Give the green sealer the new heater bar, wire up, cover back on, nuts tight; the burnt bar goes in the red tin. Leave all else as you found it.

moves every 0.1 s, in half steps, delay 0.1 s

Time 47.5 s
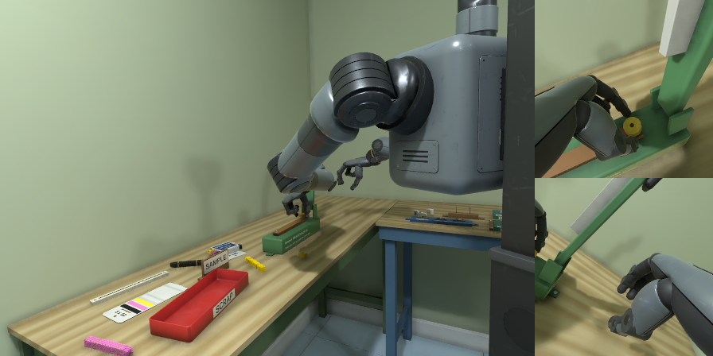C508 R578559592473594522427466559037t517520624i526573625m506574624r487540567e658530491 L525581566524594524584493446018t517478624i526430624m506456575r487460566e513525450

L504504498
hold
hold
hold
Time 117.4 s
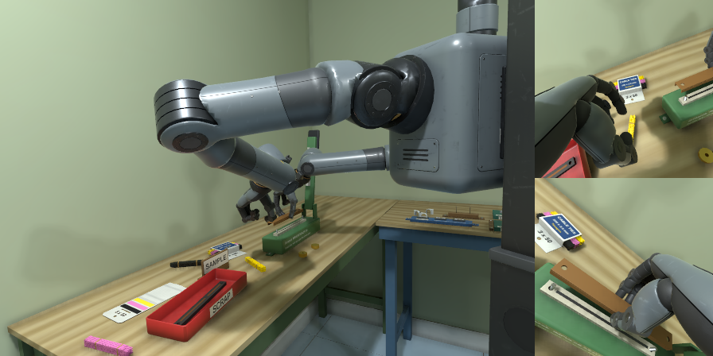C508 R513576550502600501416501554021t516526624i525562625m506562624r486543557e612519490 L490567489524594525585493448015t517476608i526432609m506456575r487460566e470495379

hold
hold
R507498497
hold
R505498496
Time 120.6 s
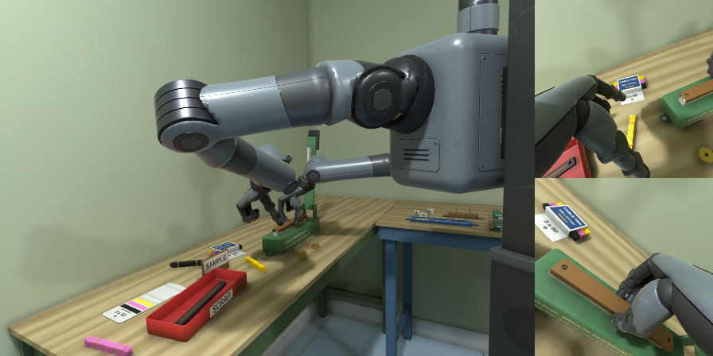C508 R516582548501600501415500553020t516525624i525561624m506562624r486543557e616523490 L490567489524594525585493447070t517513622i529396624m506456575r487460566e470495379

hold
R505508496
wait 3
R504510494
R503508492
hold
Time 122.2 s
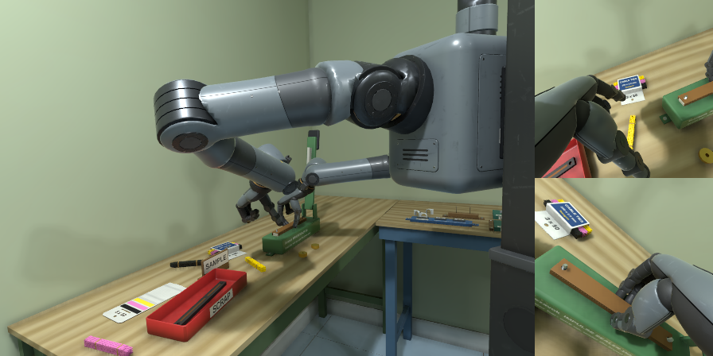C508 R516584548501600501415501553021t516525624i525562624m506562624r486543557e615524489 L490567489524594525585493448070t517513622i529396624m506456575r487460566e470495379

R506510495
R506510495
hold
hold
R505500496
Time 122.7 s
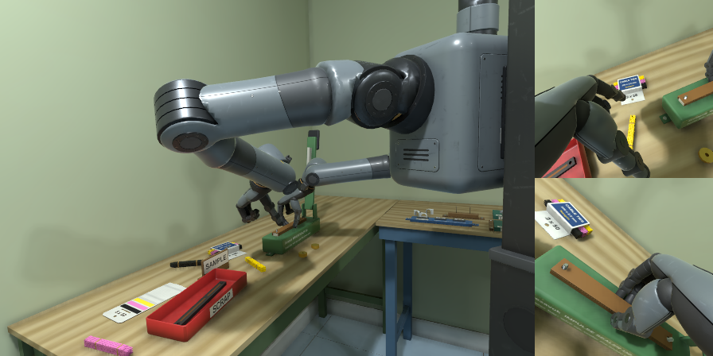C508 R516584548501600501415501553020t516525624i525562624m506562624r486543557e615524489 L490567489524594525585493448070t517513622i529396624m506456575r487460566e470495379

hold
hold
R505502496
Rt502511498i500494498m500495498 Lt500498501i500501501
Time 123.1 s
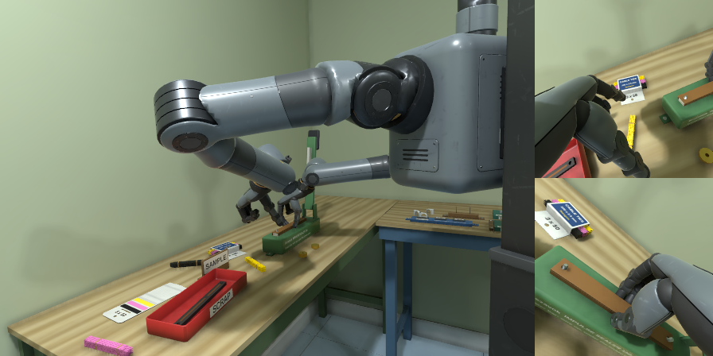C508 R516584548501600501415501553021t516525624i525562624m506562624r486543557e615524489 L490567489524594525585492448070t517513622i529396624m506456575r487460566e470495379

R505504496t501505499i500497499m500498499 Lt500493502i499507501
R506508495t500499500i500501500m500501500 Lt500488502i499511501
R506510495t500499500 Li499513500
Rt500498500i500502500m500502500 Lt500488500i499511500
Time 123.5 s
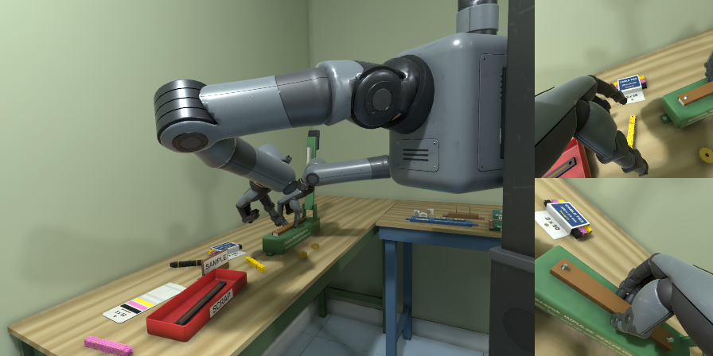C508 R516584548501600501415500553022t516525623i525563625m506563624r486543557e615524489 L490567489524594525585493448056t517504624i528405625m506456575r487460566e470495379

Rt500497500i500502500m500502500 Lt500491500i499511500
Rt500495500i500504500m500504500 Lt500491499i499512500
Rt500491500i501511500m500509500r500498504 Lt500490500i499511500
Rt501490500i501513500r500499505 Lt500491500i499511500
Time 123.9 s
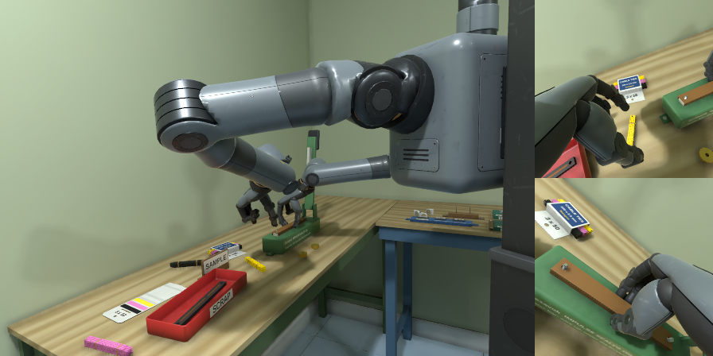C508 R516584548501600501415501553025t516524623i525565624m506566624r486543557e615524489 L490567489524594525585493448040t517493624i527418625m506456575r487460566e470495379

Rt501490501i501512500m500506500r500499505 Lt500490500i500505500
Ri501508500r500499505 Lt500492500i500505500
Rt500494501r500499505 Lt500497500i500502500
Ri500498500 Lt500500499i499507499m500500499
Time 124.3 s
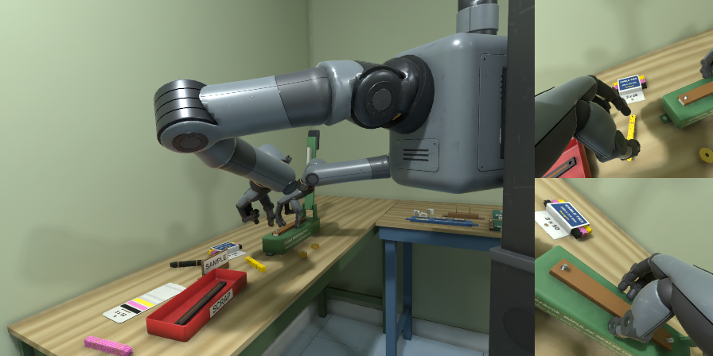C508 R516584548501600501415500553043t517517623i526579624m506574624r487541564e615524489 L490567489524594525585493448023t517481624i526428625m506456575r487460566e470495379

Ri500495500 Lt500498500i500501500m500499500
Lt500497499i500503499m500500499
Lt499500500i500498500m500500501
Lt500498500i500498500
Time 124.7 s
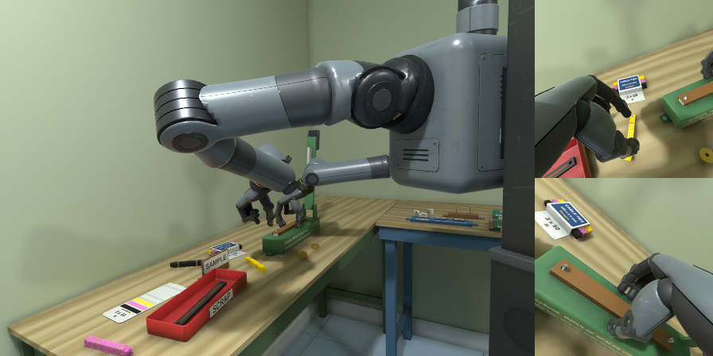C508 R516584548501600501415501553042t517516624i526575624m506574624r487541566e614524489 L490567489524594525585493448019t517479623i525432624m506456574r487460566e470495379

Rt500497500
hold
Rt501498500
hold
Rt500501500
Rt500506500i500498500m500498500r500500499
Rt500510499i500496500m500496499r500500497
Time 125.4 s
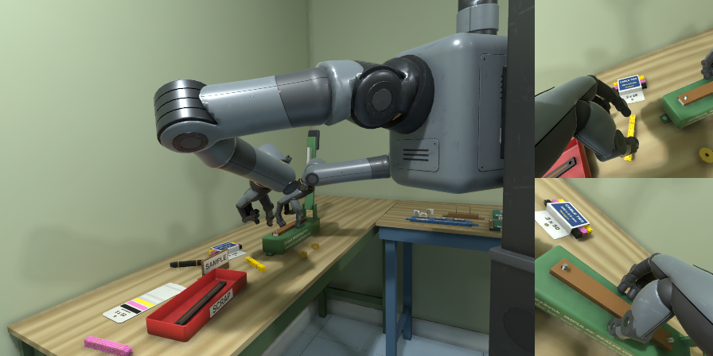C508 R516584548501600501415501553042t517516623i526574624m506574624r487541566e614524489 L490567489524594525585493448019t517478623i526429625m506456575r487460566e470495379

R506508495t501511499i500495500m500495499
R505490496t501511499r500500497
R505466497t501505500i500498500m500499500r500500497
R520446491504498509500t499494501i500504500m500505501r500500504
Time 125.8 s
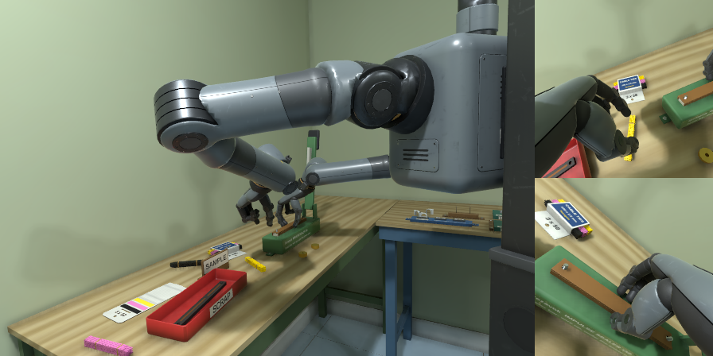C508 R516583548501600501415501553028t517525623i526570624m506569624r487541563e615524489 L490567489524594525585492448019t517478623i526429625m506456575r487460566e470495379

R542442480512498521500t499492501m500505501
R566456475516498528500t499494501r500500504
R577472476517498532500t500498500
R588486494515500526500
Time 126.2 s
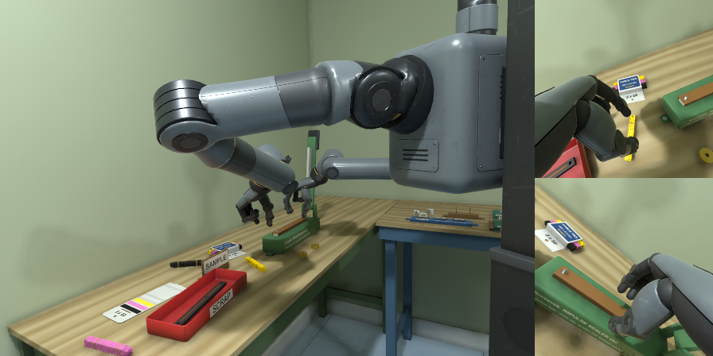C508 R525572545486599509415483551038t516519624i526574624m506574624r487540567e632530491 L490567489524594525585492447019t517478623i526429625m506456575r487460566e470495379

R594492517509502518500
R595494537506504513500
R593496547503504507500e563482503
R591496552503506505500e555472509 L515506504
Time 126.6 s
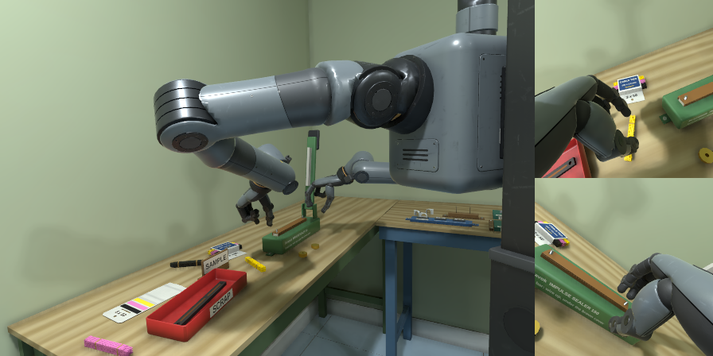C508 R543570550474595516420469551038t517520623i526574624m506574624r487540567e654536486 L490567489524594525585492447019t517478623i526429625m506456575r487460566e470495379

R588494555503506505500 L535514512
R578494562504506503500 L558522524
R566494573501506502500 L577530532
R557492583500506500500 L586534537
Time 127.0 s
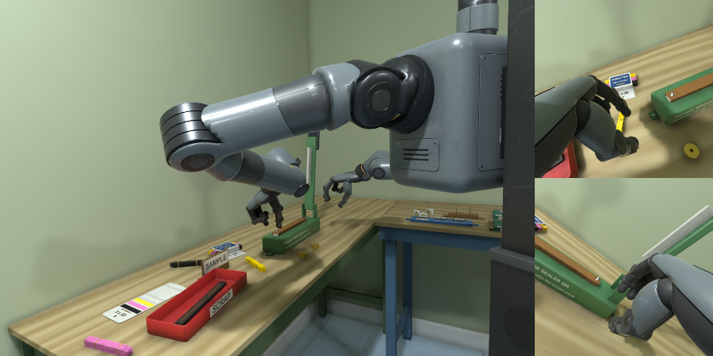C508 R561569564471594519423465553038t517520623i526574624m506574624r487540567e667531487 L499570493524594525585493447019t517478623i526429625m506456575r487460566e471503383

R552492586 L589534538e531584578
R552492586500504500500 L586538537e536574580
R551492584500506500500 L583544534e542568575
R546492573500506500500 L562550524e540554556
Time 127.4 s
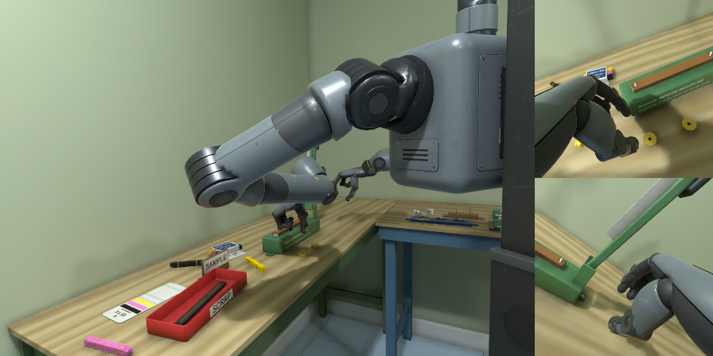C508 R572567583472594520425465556038t517520623i526574624m506574624r487540567e667521493 L517578502523594525585493447019t517478623i526429625m506456575r487460566e476521398

R535492554 L532552511e528534531
R521496530 L509540500
R508496507 L503520496
hold
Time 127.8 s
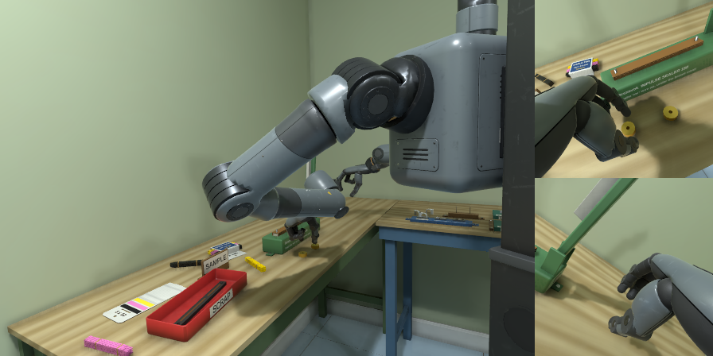C508 R578566595472594520426465557038t517520623i526574624m506574624r487540567e663515497 L524587505523594525585493447019t517478623i526429625m506456575r487460566e482529404

R504498494500502500500
hold
R502502495
hold
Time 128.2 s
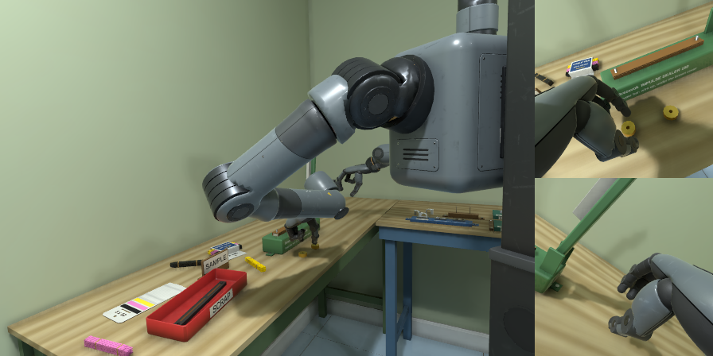C508 R578565595472594520426465558038t517520623i526574624m506574624r487540567e663515498 L524587505523594525585493447019t517478623i526429625m506456575r487460566e482529404

L489514501
L476534505
L474544506
L484542503
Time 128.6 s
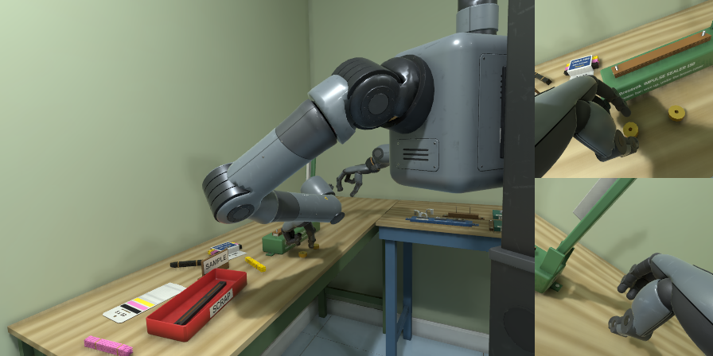C508 R578566595472594520426465558038t517520623i526574624m506574624r487540567e663515498 L520592505523594525585493447019t517478623i526429625m506456575r487460566e482530403

L494532501
L499522498
L501514497
hold
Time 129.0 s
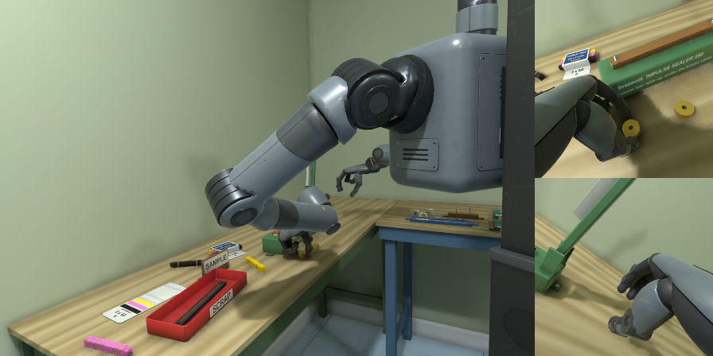C508 R578566595472594520426465558038t517520623i526574624m506574624r487540567e663515498 L519598506523594525585493447019t517478623i526429625m506456575r487460566e484532403

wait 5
L501504497
hold
hold
L505504497t500497500i500502500
L508504498499498498500t500495500i500504500
hold
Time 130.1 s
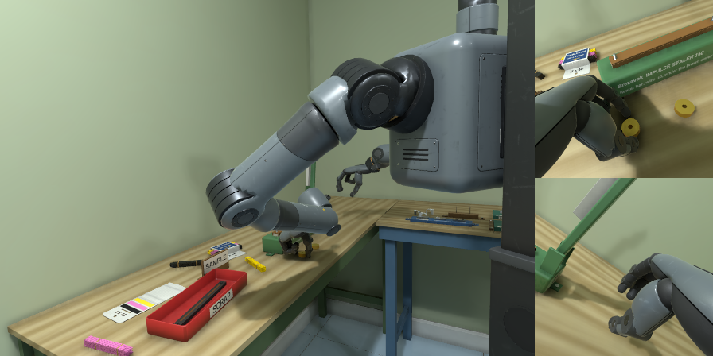C508 R578566595472594520426465558038t517520623i526574624m506574624r487540567e663515498 L519598506523594525585493447017t517477623i526430625m506456575r487460566e484532403

Lt500496500i500504500
Lt500496500i500504500
Li500505500
L503504496t500501500
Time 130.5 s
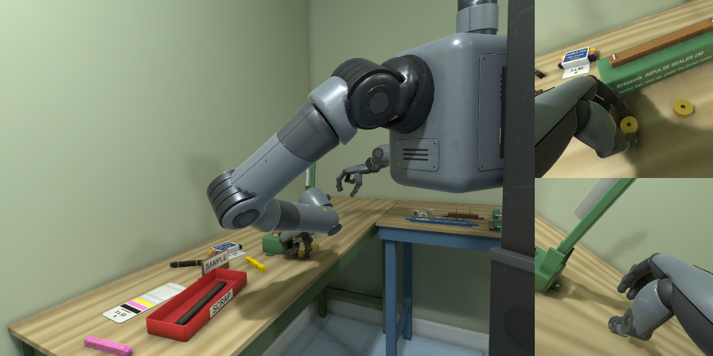C508 R578566595472594520426465558038t517520623i526574624m506574624r487540567e663515498 L519598506524594526585493448011t517472624i525433625m506456575r487460566e484532403

Lt500498499i500504499m500500499
Lt501492498i500508498m500500497r500500498
Lt501486496i499511496r500500497
Li499511496m500500497
Lt502487497i499512496m500500497r500500497
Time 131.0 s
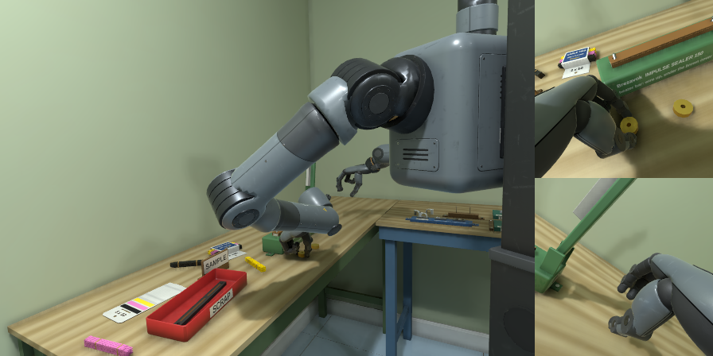C508 R578566595472594520426465558038t517520623i526574624m506574624r487540567e663515498 L519598506524594525585493448009t516471623i525435625m506456573r487460565e484532403

L501500497m500500497r500500497
L501488497t503488497m500500497e497492517
L500472500t503490498i499510497m500500497r500500497
L495452503t502494499i499506499m500500497
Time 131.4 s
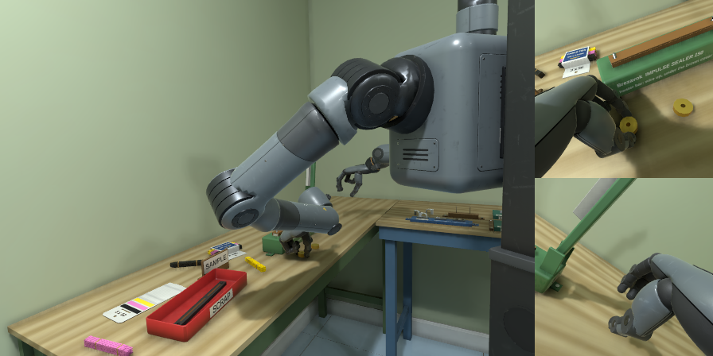C508 R578566595472594520426466558038t517520623i526574624m506574624r487540567e663515498 L520597506524594525585492448008t516470623i525435624m506456569r487460561e484532403

L489438505500502500500t502496499i499505499m500500497r500499497
L479422512499502503500t502495499
L466416521r500498499e478456524
L442440536r500499500
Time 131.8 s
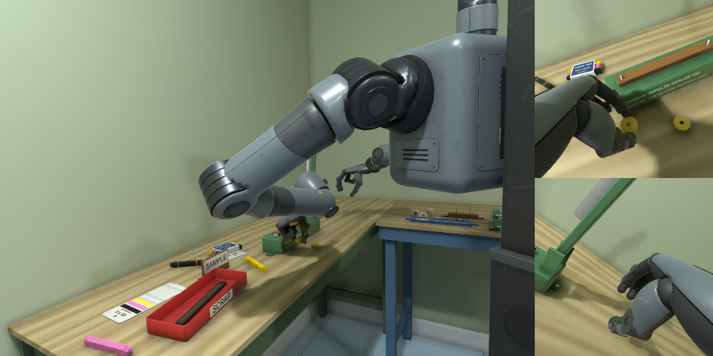C508 R578566595472594520426465558038t517520623i526574624m506574624r487540567e663515498 L517585508524594525585493447009t517471623i525434625m506456566r487459558e480527403

L423474548500502500500
L427496546
L443502534t501493498i499507498
L470502516t501492498i499508498m500499499
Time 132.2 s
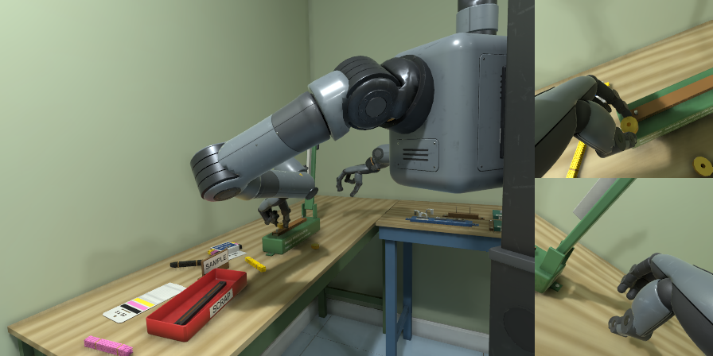C508 R578566595472594520426466558038t517520623i526574624m506574624r487540567e663515498 L503577517524594524584492447009t517471623i525434625m506456566r487458558e477520406

Lt501493498i499507498r500500499
Lt501495499i499506499
Lr500500501
L502502499m500501501r500500501
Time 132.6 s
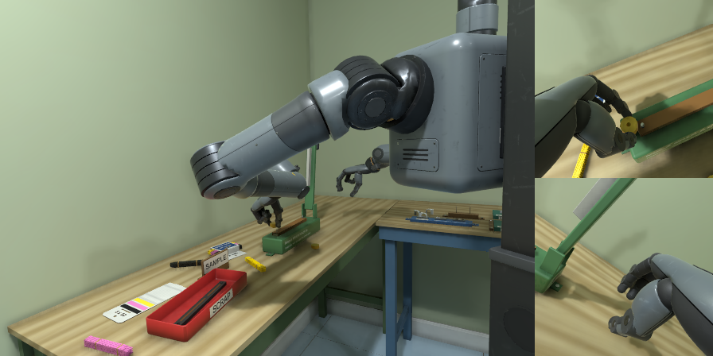C508 R578566595472594520426465558038t517520623i526574624m506574624r487540567e663515498 L499577519524594524584492447010t517471623i525434625m506455565r487458557e477519407

L507506510
L512510521
L512510521
L509506514
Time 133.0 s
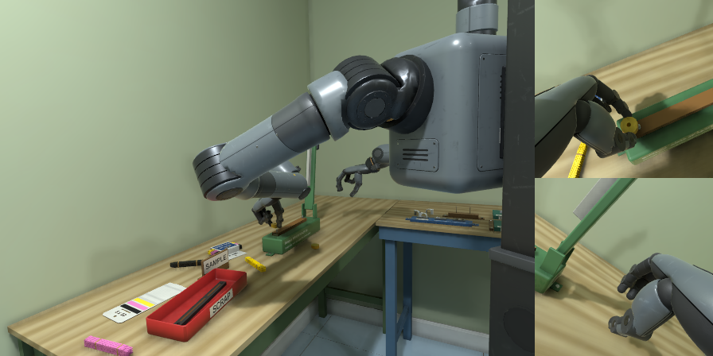C508 R578566595472594520426466558038t517520623i526574624m506574624r487540567e663515498 L500578521524594524584492447009t516471623i525435625m506456566r487458558e478520409

L505502506
hold
R501498493
hold
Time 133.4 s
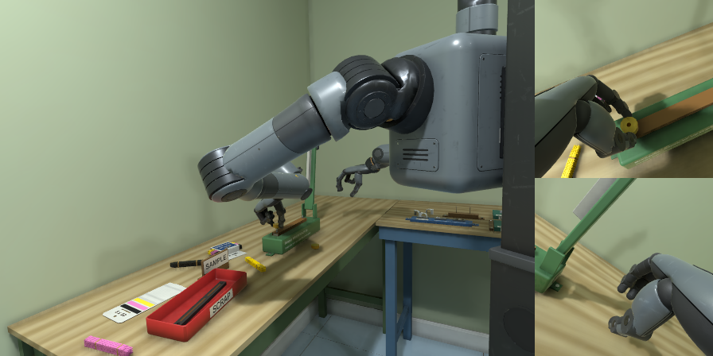C508 R578566595472594520426466558038t517520623i526574624m506574624r487540567e663515498 L501579524524594524584492447009t516471623i525435625m506456566r487458558e479521412

L501502497
L501506497
L501510497
L501512497
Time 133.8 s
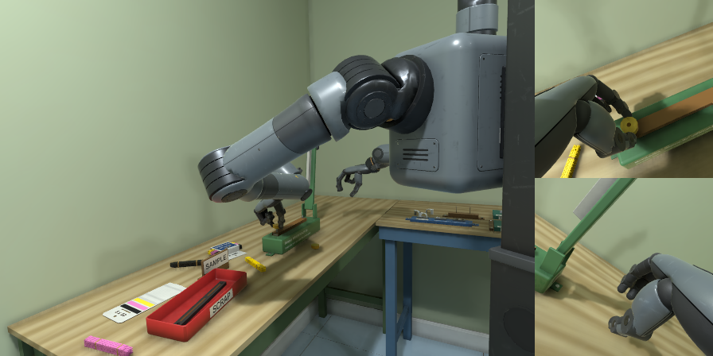C508 R578566595472594520426466558038t517520623i526574624m506574624r487540567e663515498 L501579524524594524584493447009t516471623i525435625m506456566r487458558e479522411

L501512497
L503510496e505500515
Lt502494499
Lt502493498i499508497
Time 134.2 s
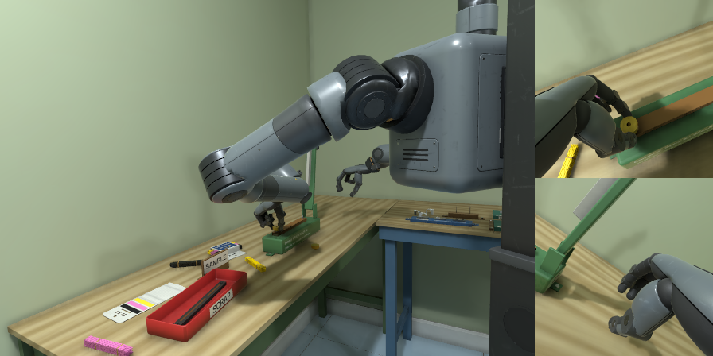C508 R578566595472594520426465558038t517520623i526574624m506574624r487540567e663515498 L500581524523594524584493447009t517471623i525434625m506456566r487458558e480522412

Lt502492498i499510497m500499499r500500499
Lt501491498i499511497m500499498
Lt501495499i500506499m500500499
Lt500499500i500501500m500501501r500500501
Lt500501500i500499500r500500501
L501504497t500502500i500499500
Lt500503500i500498500
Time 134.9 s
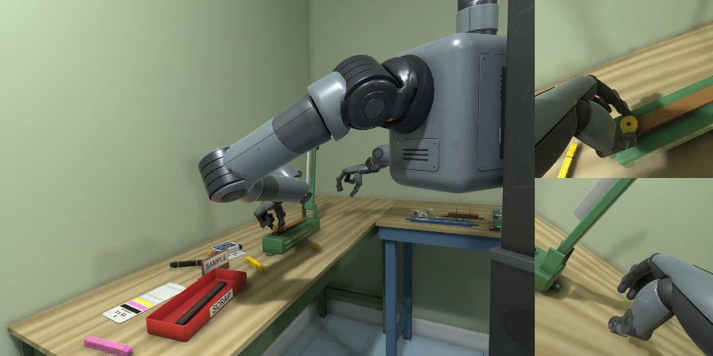C508 R578566595472594520426465558038t517520623i526574624m506574624r487540567e663515498 L501581524524594524584493447010t517471623i525433625m506456565r487458558e480522412

Lt500503500i500498500
Lt500504500i500496500
Lt500504500i500498500m500500502r500501502
Lm500500505r500501505
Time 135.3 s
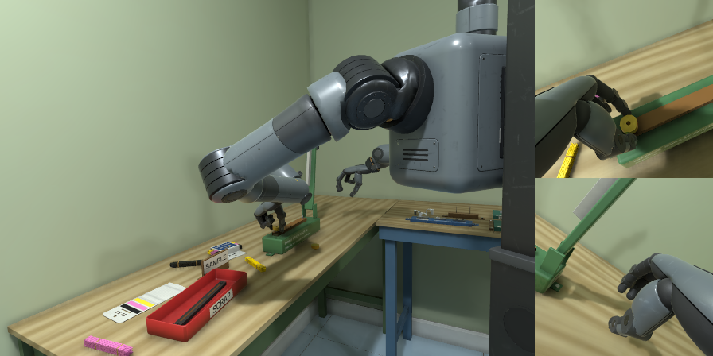C508 R578566595472594520426466558038t517520623i526574624m506574624r487540567e663515498 L501582524524594524584492447015t517474623i526430625m506456566r487458558e480522412

Lm500500506r500501505
L502500510t500501500m500500506r500501505
L504498536500498500500m500500504r500501504
L499500536m500500503
